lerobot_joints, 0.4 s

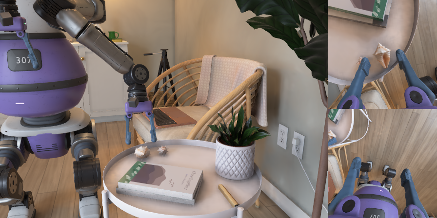R joints 90 4 -82 79 89 -98 76, 479 40 831, 0 0 -100, 0 -100 0, 100. L joints 92 -22 136 109 -49 -51 69, 445 379 572, 34 -1 -94, -4 -100 -1, 67. Torso joints 56. Camera 1315 257 917, -94 22 -27, 23 97 -2
{"right_j1.pos": 90.3, "right_j2.pos": 3.8, "right_j3.pos": -82.2, "right_j4.pos": 79.5, "right_j5.pos": 88.8, "right_j6.pos": -97.8, "right_j7.pos": 75.6, "right_grip.pos": 100, "left_j1.pos": 92.0, "left_j2.pos": -22.0, "left_j3.pos": 135.6, "left_j4.pos": 108.5, "left_j5.pos": -49.1, "left_j6.pos": -51.4, "left_j7.pos": 68.8, "left_grip.pos": 67, "t1.pos": 55.8}

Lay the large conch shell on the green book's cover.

{"right_j1.pos": 90.3, "right_j2.pos": 3.8, "right_j3.pos": -82.2, "right_j4.pos": 79.5, "right_j5.pos": 88.8, "right_j6.pos": -97.8, "right_j7.pos": 75.6, "right_grip.pos": 100, "left_j1.pos": 87.3, "left_j2.pos": -20.3, "left_j3.pos": 136.2, "left_j4.pos": 102.2, "left_j5.pos": -47.0, "left_j6.pos": -48.8, "left_j7.pos": 69.1, "left_grip.pos": 67, "t1.pos": 55.9}
